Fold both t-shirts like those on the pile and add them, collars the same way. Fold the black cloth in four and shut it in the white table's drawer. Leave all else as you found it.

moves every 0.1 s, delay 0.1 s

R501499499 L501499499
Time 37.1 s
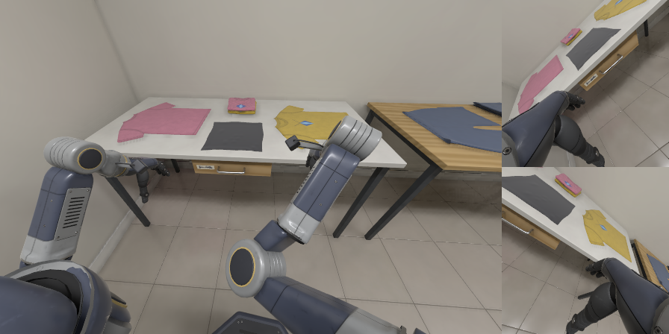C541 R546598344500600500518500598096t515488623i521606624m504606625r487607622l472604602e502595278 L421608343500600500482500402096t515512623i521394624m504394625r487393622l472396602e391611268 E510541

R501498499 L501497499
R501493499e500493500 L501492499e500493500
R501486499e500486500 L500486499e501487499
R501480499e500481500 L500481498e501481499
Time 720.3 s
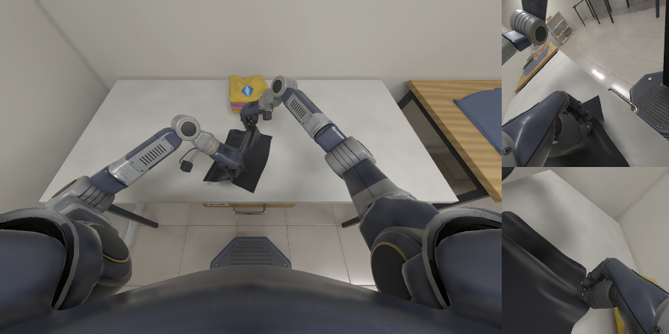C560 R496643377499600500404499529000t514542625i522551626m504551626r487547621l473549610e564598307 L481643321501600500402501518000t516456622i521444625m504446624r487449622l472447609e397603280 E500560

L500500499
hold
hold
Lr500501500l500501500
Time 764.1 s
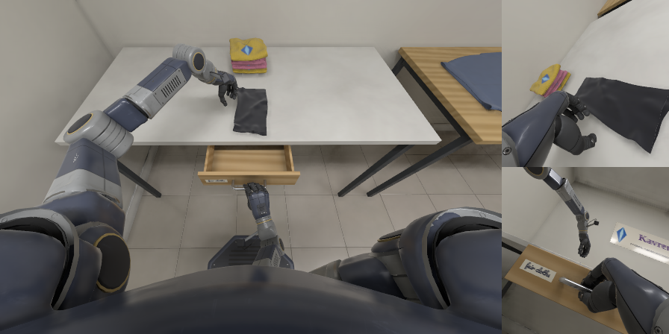C560 R494662314462544581499412547000t515541623i520553626m504546622r488547622l472550609e493604223 L476620394502600502443503418036t515479624i521428625m504428625r487428622l473425610e415578308 E500560

R500498492
R501498492
R501498492
R501498491
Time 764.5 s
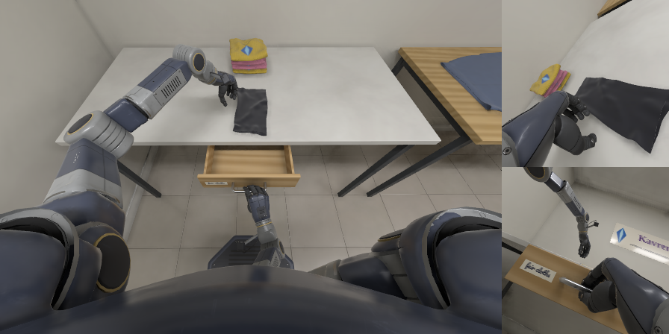C560 R494662311462544581498412547000t515541623i520552625m504546622r488547622l472549609e493603223 L476620394502600502443503418036t515479624i521428625m504428625r487428622l473425610e415579308 E500560

R501498491e497497502
R501498492e496496504
R501498492t503527487l501497499
R501498492
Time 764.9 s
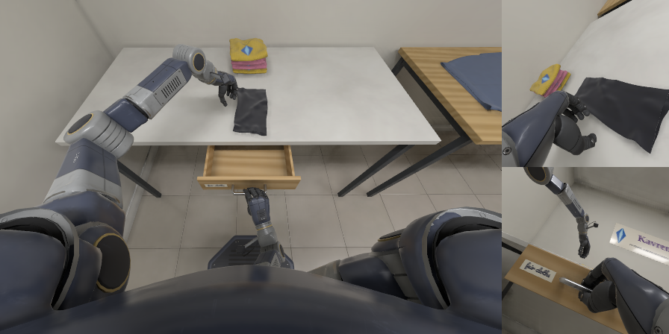C560 R494662308462544581499412547000t515541623i520552625m504546622r488547622l471549609e492601224 L476620394502600502443503418036t515479624i521428625m504428625r487428622l473425610e415579308 E500560

R501498491
R501498491
R501498492e497497501
R501498492e496497504
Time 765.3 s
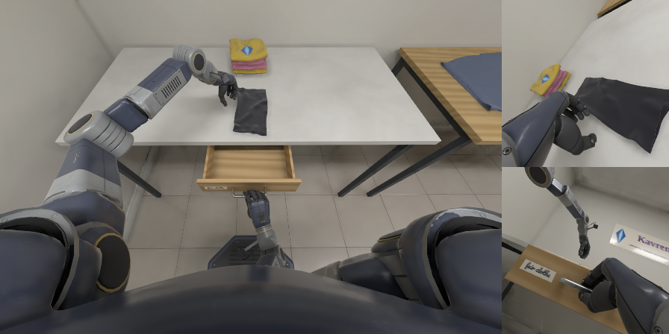C560 R494662306462544581498412547000t515541623i520552625m504546622r488547622l471549609e492601223 L476620394502600502443503418036t515479624i521428625m504428625r487428622l473425610e415579308 E500560

R500498492
R500498492
R501498491
R501498491
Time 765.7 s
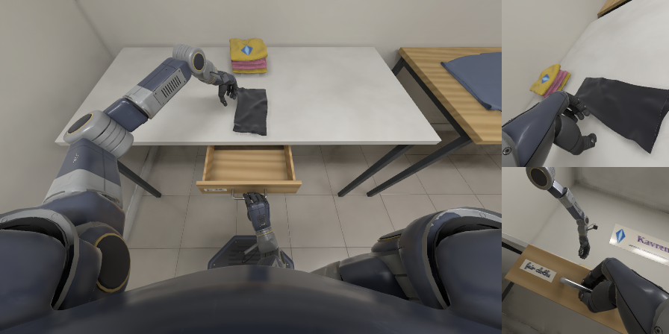C560 R494662304462544581498412547000t515541623i520552625m504546622r488547622l471549609e491600223 L476620394502600502443503418036t515479624i521428625m504428625r487428622l473425610e415578308 E500560

R501498492
R501498492e497497504
R500498491i499482492l501497499e497497504
R500498491e498497501
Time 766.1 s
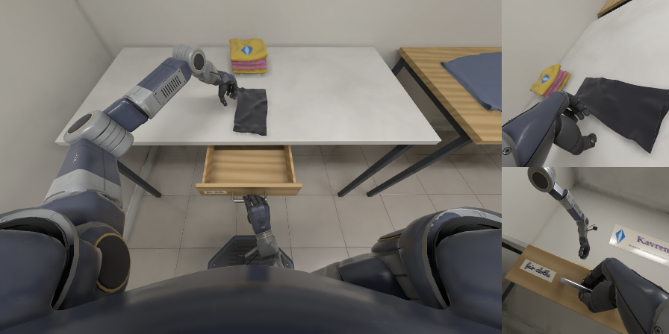C560 R494662301462544581499412547000t515541623i520552625m504546622r488547622l471549609e490599223 L476620394502600502443503418036t515479624i521428625m504428625r487428622l473425610e415578308 E500560

R500498491
R500498492
R499498492
R499498491
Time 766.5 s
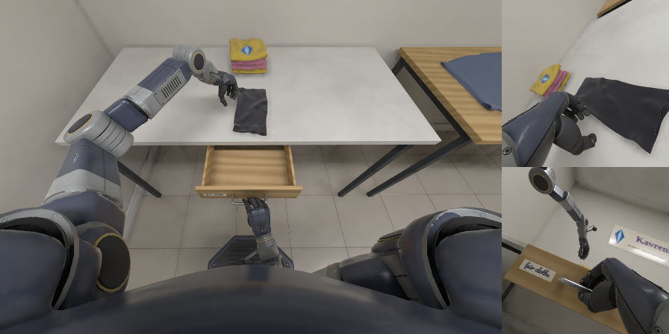C560 R494662299462544581499412547000t515541623i523552626m504546622r488547622l472549609e490599223 L476620394502600502443503418036t515479624i521428625m504428625r487428622l473425610e415578308 E500560

R500498491
R500498491
R499498492e498498501
R499498492e497497504
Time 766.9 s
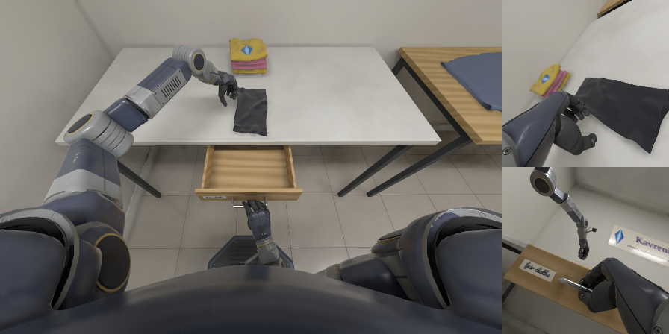C560 R494662296462544581499412547000t515541623i523552626m504546622r488547622l472549609e490598222 L476620394502600502443503418036t515479624i521428625m504428625r487428622l473425610e415578308 E500560

R499498491e498498502
R499498491l502496499
R499498491
R499498491
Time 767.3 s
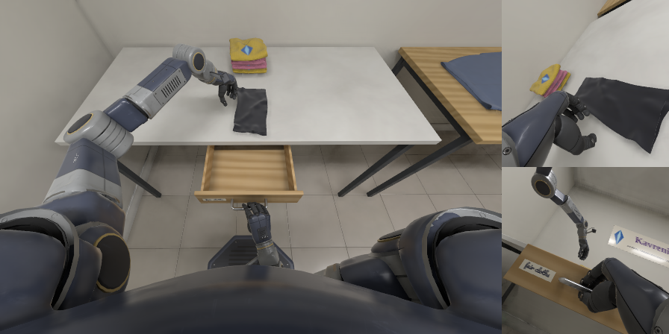C560 R494662293462544581499412547000t515541623i523552626m504546622r488547622l472549609e489597222 L476620394502600502443503418036t515479624i521428625m504428625r487428622l473425610e415578308 E500560

R499498491
R499498492e498498503
R499498492e498498505
R499498492e499498502
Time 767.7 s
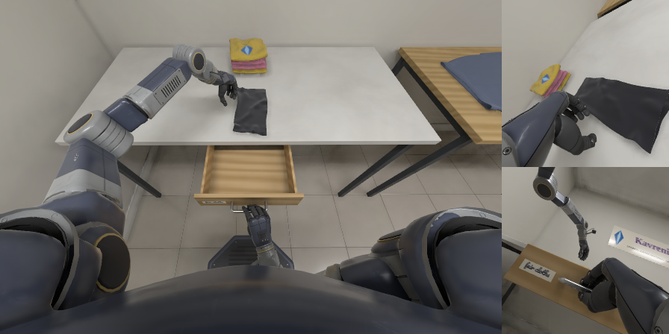C560 R494662291462544581499412547000t515541623i523552625m504546622r488547622l472549609e489597222 L476620394502600502443503418036t515479624i521428625m504428625r487428622l473425610e415578308 E500560

R499498491
R499498491
R499498491l503496498
R499498491e498499502
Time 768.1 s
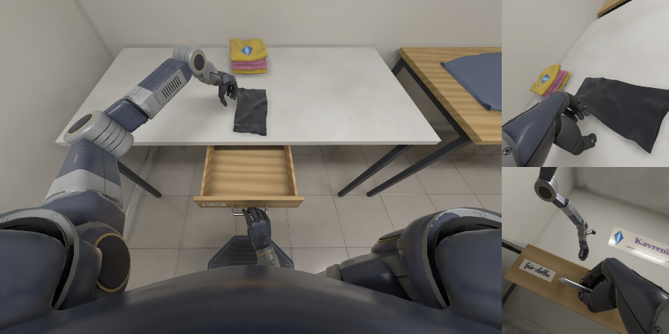C560 R494662289462544581499412547000t515541623i523552625m504546622r488547622l472549609e489597223 L476620394502600502443503418036t515479624i521428625m504428625r487428622l473425610e415579308 E500560

R499498491e497498504
R499498492
R499498492
R499498491
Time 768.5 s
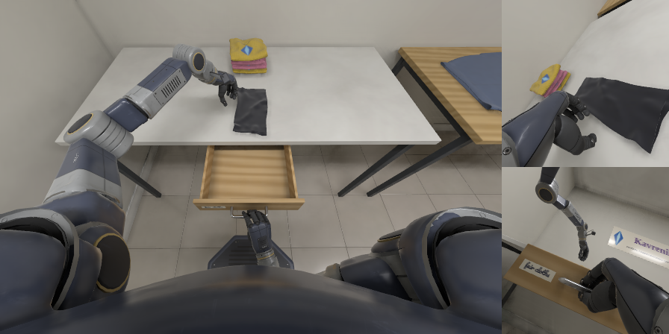C560 R494662286462544581499412547000t515541623i523551625m504546622r488547622l472548609e489596223 L476620394502600502443503418036t515479624i521428625m504428625r487428622l473425610e415578308 E500560

R499498491t504527488l504496498
R499498491
R499498491
R499498491
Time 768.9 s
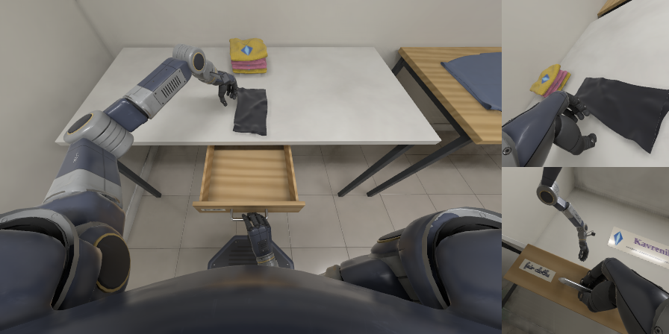C560 R494662284462544581499412547000t516540624i523551625m504546622r488547622l473548608e489596222 L476620394502600502443503418036t515479624i521428625m504428625r487428622l473425610e415578308 E500560

R499498491e499499502
R499498491e498499504
R499498492e498499503
R499498492
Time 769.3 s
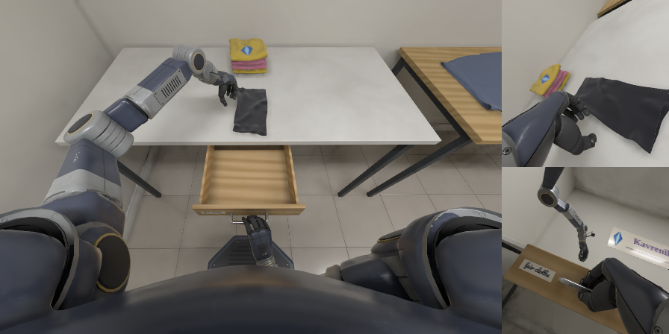C560 R495662281462544581499412547000t516541624i523551625m504546622r488547622l473548608e489596222 L476620394502600502443503418036t515479624i521428625m504428625r487428622l473425610e415578308 E500560

R499498491
R499498491
R499498491
R499498492t504527487l503497498e499499503
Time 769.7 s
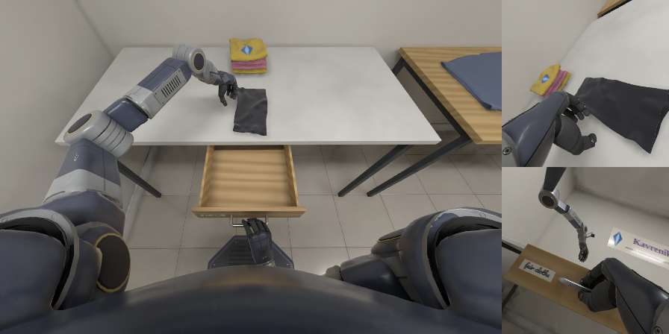C560 R495662279462544581499412547000t516540624i523551625m504546622r488547622l473548608e489596222 L476620394502600502443503418036t515479624i521428625m504428625r487428622l473425610e415578308 E500560

R499498492e498499505
R498498492
R498498491
R499498490
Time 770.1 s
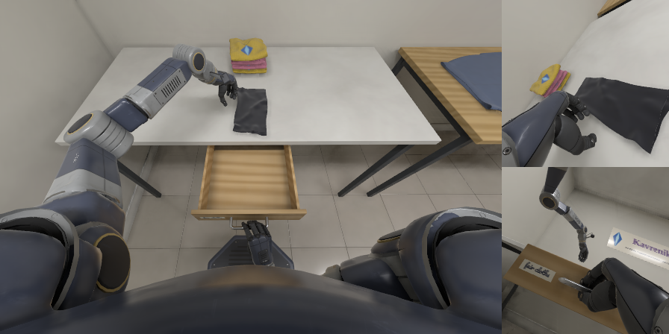C560 R494662277462544581499412547000t516541623i523551625m504546622r488547622l473548608e488596223 L476620394502600502443503418036t515479624i521428625m504428625r487428622l473425610e415578308 E500560

R499498492
Rt505527487i496482491l502498499
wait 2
R501500499500500500500
hold
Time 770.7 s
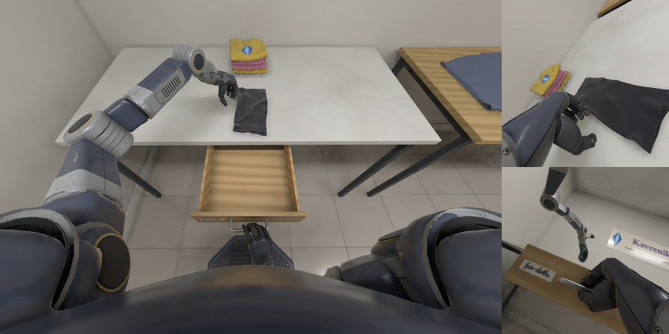C560 R495662275462544581499412547000t516541623i522551625m504546622r488547622l473548608e489596222 L476620394502600502443503418036t515479624i521428625m504428625r487428622l473425610e415578308 E500560

hold
hold
R501500499
Rl500498499
R501499499500500500500
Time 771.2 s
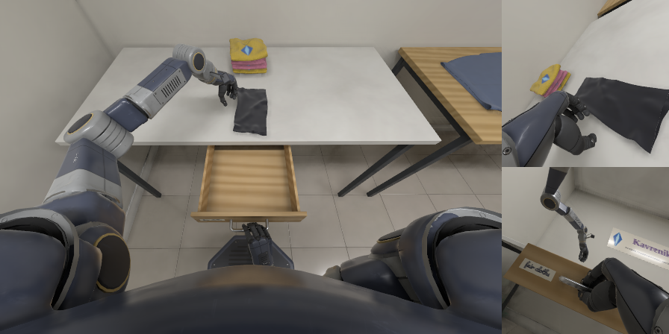C560 R495663275462544581498412547000t516542623i522551625m504546622r488547622l474548608e489596222 L476620394502600502443503418036t515479624i521428625m504428625r487428622l473425610e415578308 E500560

hold
Rt504525487i497483491
R501500499i498483492m500497499
Rt504524487l500499500
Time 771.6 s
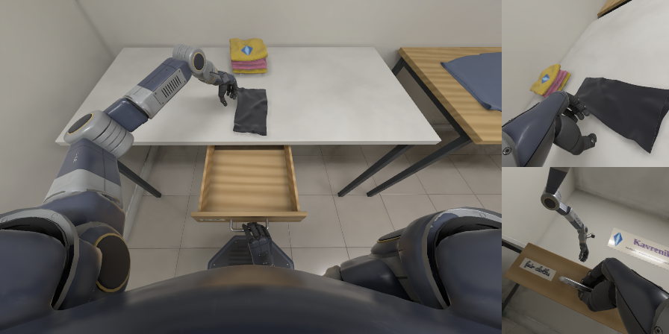C560 R495663276462545581498412547000t516542623i522551625m504546622r488547622l474547607e489596222 L476620394502600502443503418036t515479624i521428625m504428625r487428622l473425610e415578308 E500560

hold
Rt503526484i501484492
Rt503523486i502485493l500498500
Rt501509494i502495498m500499499l500499500
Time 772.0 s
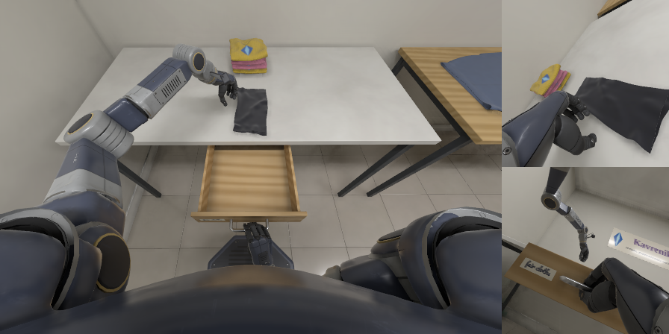C560 R495663276462545581498412547000t515543622i518552625m504546622r488547622l472548608e489596222 L476620394502600502443503418036t515479624i521428625m504428625r487428622l473425610e415578308 E500560

Rt499496500i500504501m500501500l501500500
Rt499494500i498506501m500503500r500502500l500502500
Rt499494500i498507501m500504501r500504500l501501499
Rt499494500i499505500m499505501r500505500l499503500
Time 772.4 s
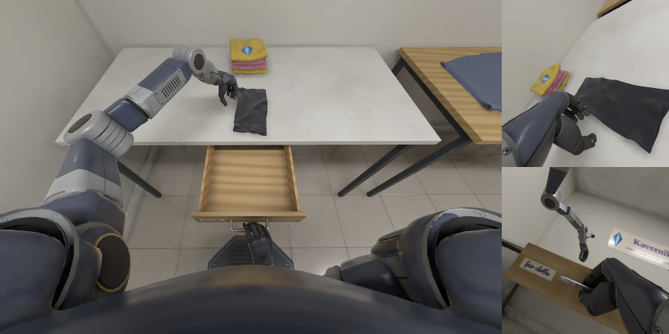C560 R495663276462544581498412547000t515539621i520556626m504547622r488548622l472549608e489596222 L476620394502600502443503418036t515479624i521428625m504428625r487428622l473425610e415578308 E500560

Rt499489501i499510500m499513501r500512500l498519501
Rt500484502i500515500m500520502r500521500l499522501
Rt500488502i502512500r500519500l501515500
Rt500493502m501511502r500511500l501509500
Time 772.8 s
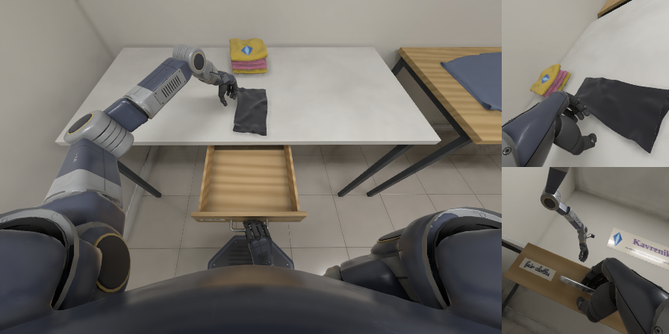C560 R495663276462544581498412547026t514525622i519569626m503564624r488565622l471568609e489596222 L476620394502600502443503418036t515479624i521428625m504428625r487428622l473425610e415578309 E500560

Rt500498501r500506500
hold
Rm500501500r500505501l500501500
hold
Rt501501501i500499500r499505501
Rr499506501
hold
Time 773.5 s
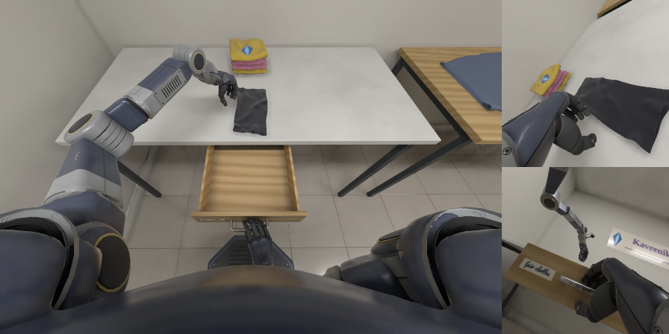C560 R495663275462544581499412547035t515522624i521572626m504571625r488570621l472574609e489596222 L476620394502600502443503418036t515479624i521428625m504428625r487428622l473425610e415578309 E500560

hold
Rr499506502
hold
Rr499507502
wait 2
R502494494498498502500r499508501
R504489488495496504500e495490500
R506489486493495504500r500503500e494490502
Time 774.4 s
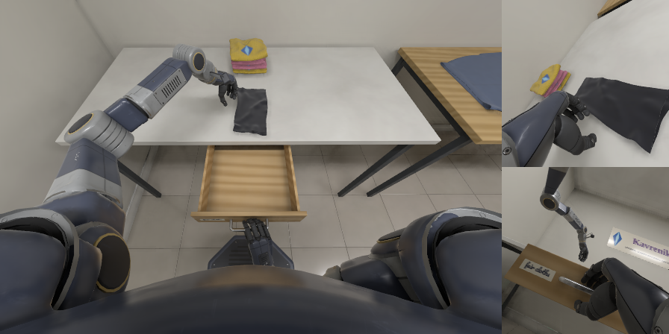C560 R495662274461545580499412548035t515522625i521571626m504571625r487575622l472574609e489595222 L476620394502600502443503418036t515479624i521428625m504428625r487428622l473425610e415578309 E500560

R509491488494496504500r501496499e495494505
R520491491497499501500r501494499e498500505
R531491495499503498500e502504501
R536491497501504497500e505506495
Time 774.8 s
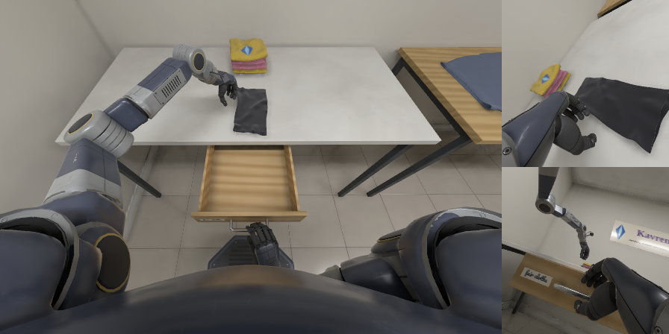C560 R500657269455549574500417555035t515522625i521571626m504571625r487574622l472574609e487593223 L476620394502600502443503418036t515479624i521428625m504428625r487428622l473425610e415578309 E500560

R537492498502505498500e506509496
R537492498501505498500
R537491498501505497500
R537491498501505497500
